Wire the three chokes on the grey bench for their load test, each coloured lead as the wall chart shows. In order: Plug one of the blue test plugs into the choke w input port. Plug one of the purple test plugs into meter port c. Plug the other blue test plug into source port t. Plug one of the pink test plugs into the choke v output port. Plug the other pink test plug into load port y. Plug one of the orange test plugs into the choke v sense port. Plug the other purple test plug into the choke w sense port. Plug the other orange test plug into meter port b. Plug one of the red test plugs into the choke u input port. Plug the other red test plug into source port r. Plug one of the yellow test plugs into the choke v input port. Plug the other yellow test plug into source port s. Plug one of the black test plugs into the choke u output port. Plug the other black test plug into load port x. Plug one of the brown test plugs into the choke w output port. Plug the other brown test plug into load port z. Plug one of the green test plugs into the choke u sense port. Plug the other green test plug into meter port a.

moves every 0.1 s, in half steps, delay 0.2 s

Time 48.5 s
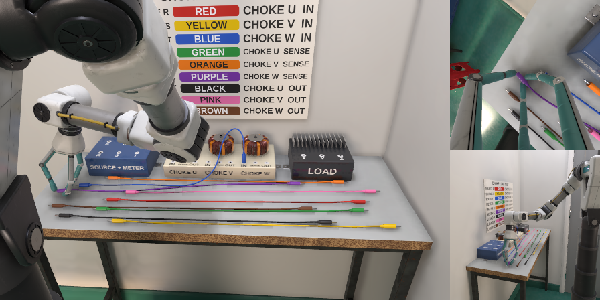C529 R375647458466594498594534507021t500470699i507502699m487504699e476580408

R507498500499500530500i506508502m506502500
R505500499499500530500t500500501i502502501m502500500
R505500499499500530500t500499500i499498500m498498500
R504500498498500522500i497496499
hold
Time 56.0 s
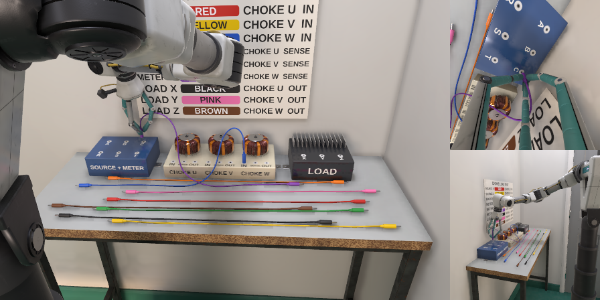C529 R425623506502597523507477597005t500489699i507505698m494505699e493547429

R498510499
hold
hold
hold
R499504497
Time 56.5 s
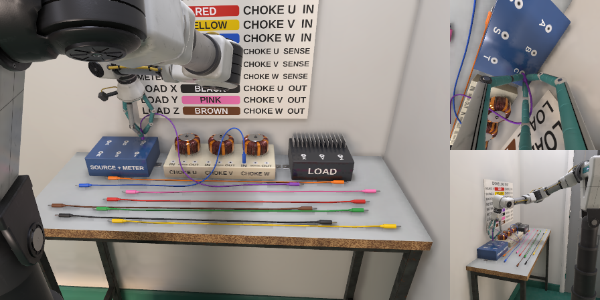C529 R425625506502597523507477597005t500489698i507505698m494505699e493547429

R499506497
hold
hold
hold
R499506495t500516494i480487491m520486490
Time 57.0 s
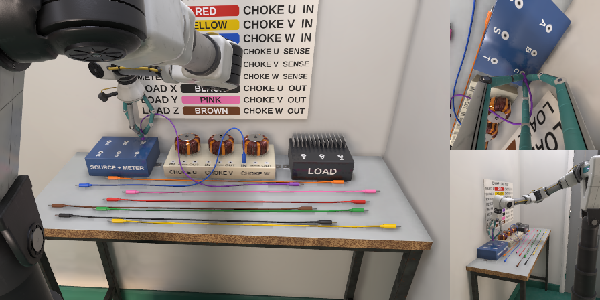C529 R425625507502597523507477597005t500490698i507505698m495505699e492548429

R499510495
R500514493t500517494i480487490
R500516496
R500518493
R500522493
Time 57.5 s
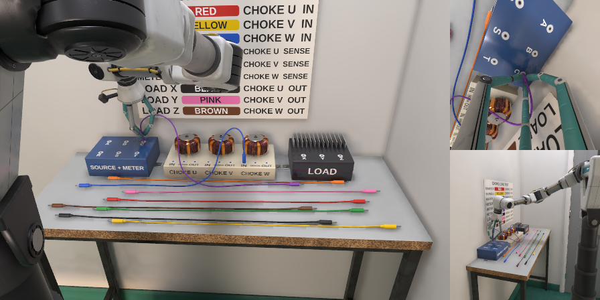C529 R425626506501597523507477597005t500490698i507505698m495505699e492548429

R500526493
R501528494
hold
R499520495
hold
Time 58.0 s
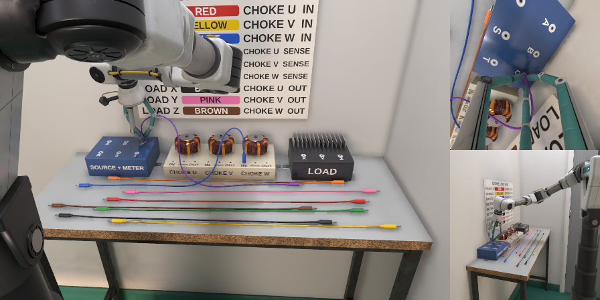C529 R425628506501597524507476597005t500491698i507506698m495506698e492549428

hold
R499512495t500515494
R500506493t500509497i487490494m513489494
R499502495t500498500i499497499m499497499
R500496493t500491502i508502501m490502501
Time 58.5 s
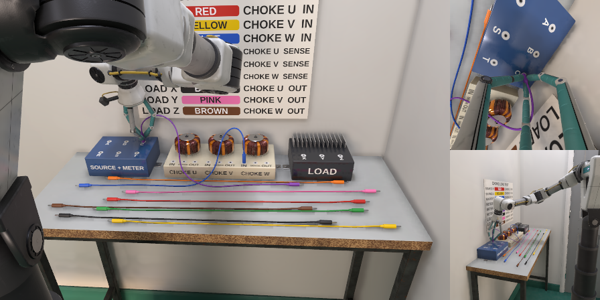C529 R425628506501597524507476597005t500491698i507506698m495507698e492549428

R498482492t500490502i509503501m488503501
R499462490t500492502i509503501m489503501e513482505
R497436482t500498500i504502500m496502500e520474505
R493426468503500499500i501500500e528472503
R484426449504500500500i499500500m502500500
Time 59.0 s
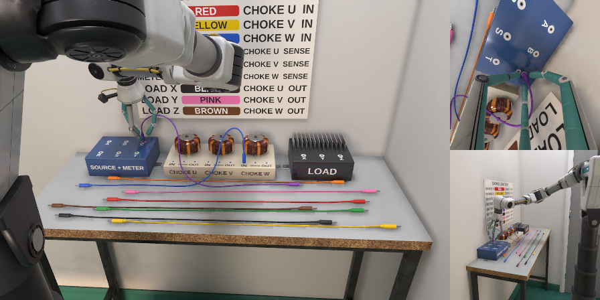C529 R425624505502597523507477597027t500480700i517510699m482510700e493548429

R474440431505500499500
R452462420507498500500
R435486414507500500500
R420506411507500500500
R413516408508500498500
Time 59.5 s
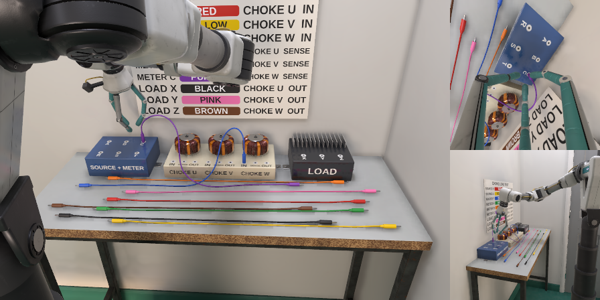C529 R420612493501596527507473596025t500481699i517510699m484510700e498545428

R408520408508500498500e449534500
R410524409507500500500
R415532417507500500500
R421544425507500500500
R433562441508498498500
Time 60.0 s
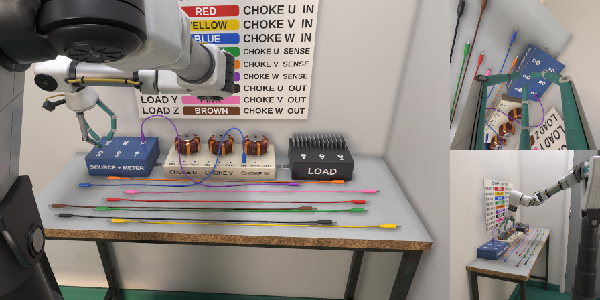C529 R401616474502594533507467594025t500481699i517510699m484510700e489552428

R442574456507498500500e455540482
R456580472507500500500e467536481
R469572482e475530483
R481548489504500500500
R492524493
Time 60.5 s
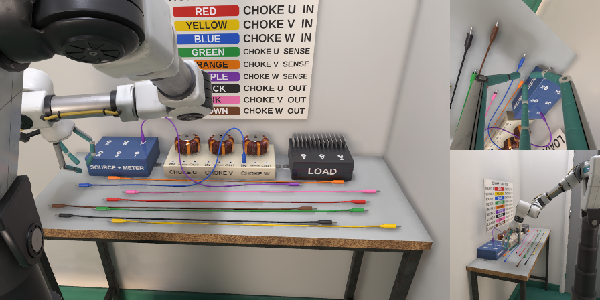C529 R387632464503592538506462592025t500481699i517510699m484510700e475563424

hold
hold
hold
Rt500506500i495497500m505497500
hold
hold
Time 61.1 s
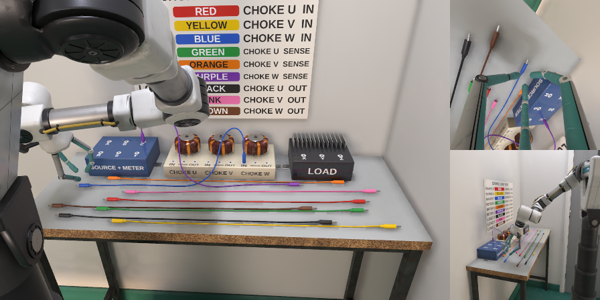C529 R386635463503592539506461592025t500481699i517510699m484510700e475565423

hold
hold
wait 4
R491528507500492500500
R486556515500486500500
R487566518500486500500
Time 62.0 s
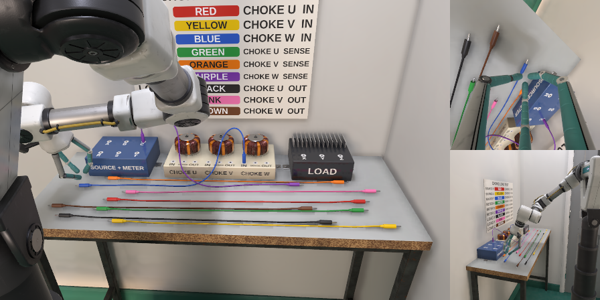C529 R386636464502592539505461592014t500487699i512507699m489507699e475565423

R492552514
R497532505
R499516497500502500500
R498506485500514500500e489506496
R494500471500526500500e480512490
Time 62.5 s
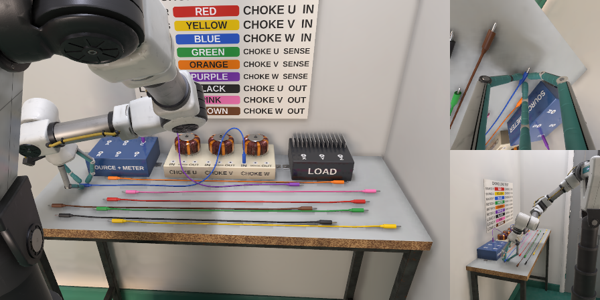C529 R385647466500592539500461592014t500487699i512507699m489507699e473568421

R493498468500526500500m499498500
R492498474500520500500i499499500
R497498486500512500500i499499501m499497500
Ri500499500
hold
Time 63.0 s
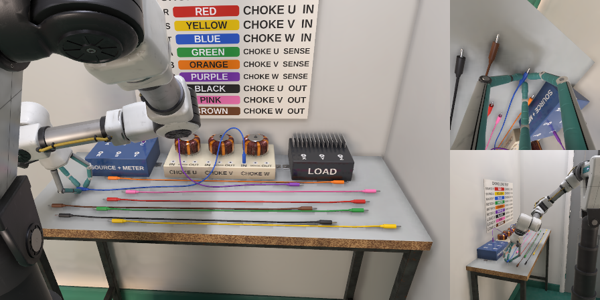C529 R384647462506592538514461591013t500487699i511507700m488506700e469570419

Ri501500500m500499500
Rm501500500
hold
Rm501501500
Rm501502500
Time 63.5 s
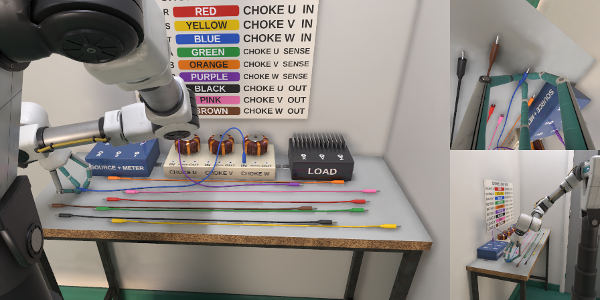C529 R384647462506592538515461591013t500487699i511507700m489506699e469570419

R498500499
Ri500500499m499500500
Rm499499500
hold
Rt500499501i500500501
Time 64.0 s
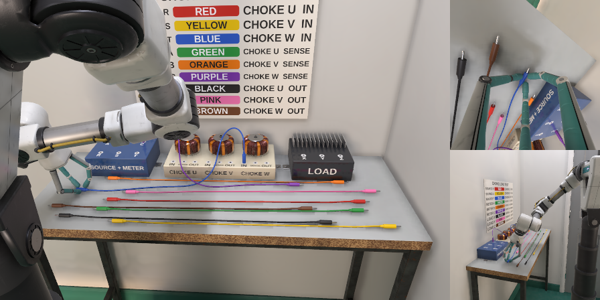C529 R384647462506592538515461591013t500487699i511507699m489507699e469570419

hold
R499492497500502500500t500498501
R499482497500504500500
R499472497497510501500t500498500
R499468497496518502500t500500499
R498472499492526505500t500501499
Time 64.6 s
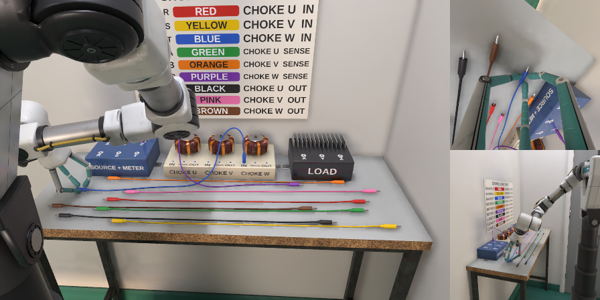C529 R385645461507592537517462591015t500485700i512507700m489507699e469570419

R501480498490534506500
R503486499488538505500t500501500e481502500
R504488498486540503500
R501488498486540503500
R501490498487542506500
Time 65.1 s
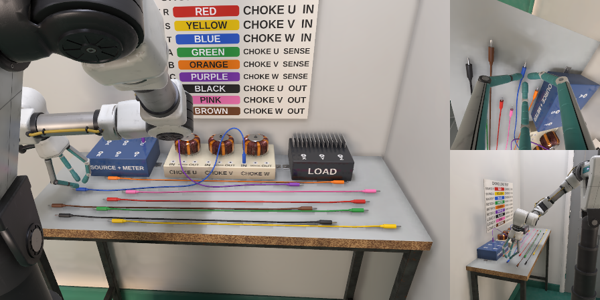C529 R385641461511595529538469587014t500487699i511507700m489507699e466571419

R504490498489542507500
R505490499489542507500
R505488499490540508500
R504490498491540511500e500506493
R504490498491542511500e504506493
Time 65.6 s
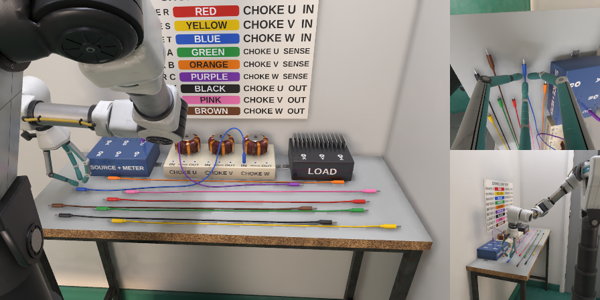C529 R386639460513598516565479573014t500487699i511507700m489507699e463572417

R505490499491542511500
R507490497491542511500
R507490497493540512500
R507490497494540510500
R507490497496540511500
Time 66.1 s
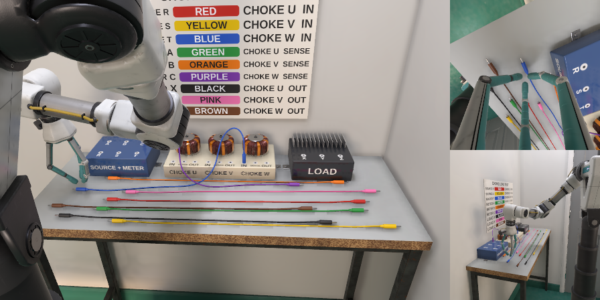C529 R387638459507600505587492548014t500487699i511507700m489507699e464575415

R505490496495542513500
R508490495496542514500
R508490495497542512500e521518480
R508490495499540513500
R506490494499540513500
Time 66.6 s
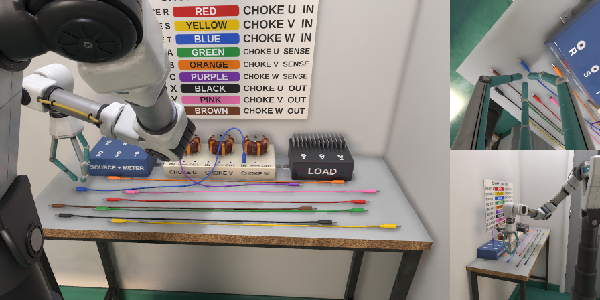C529 R389636459499600500598501521014t500487699i512507700m489507699e465579411

R506490494499540513500
R506492494499536513500
R505492496498532511500
R502494497500522507500
R499496497501512503500
